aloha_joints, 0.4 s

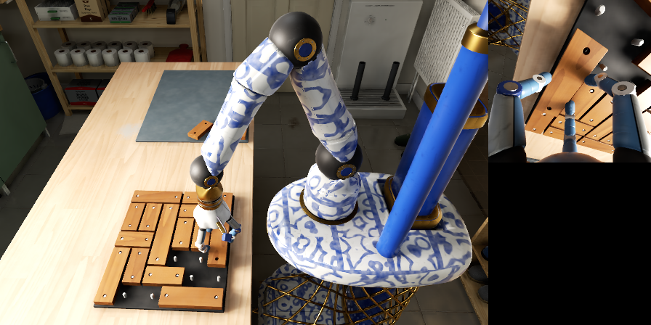R joints -10 18 8 133 -5 29 24, 372 95 38, 0 0 -100, 100 -3 0, 56, tips 0 -40 147, 29 18 146, -30 18 146. Torso joints 566. Base. Camera 273 640 822, 2 -73 -68, -100 -2 -1
[-0.172, 0.315, 0.139, 2.323, -0.093, 0.510, 0.415, 0.40, 0.000, -0.040, 0.147, 0.029, 0.018, 0.146, -0.030, 0.018, 0.146, 0.566, 0.000, 0.000, 0.000]

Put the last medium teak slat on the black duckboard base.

[-0.172, 0.319, 0.138, 2.323, -0.093, 0.506, 0.414, 0.41, 0.000, -0.041, 0.147, 0.030, 0.018, 0.146, -0.031, 0.018, 0.146, 0.566, 0.000, 0.000, 0.000]
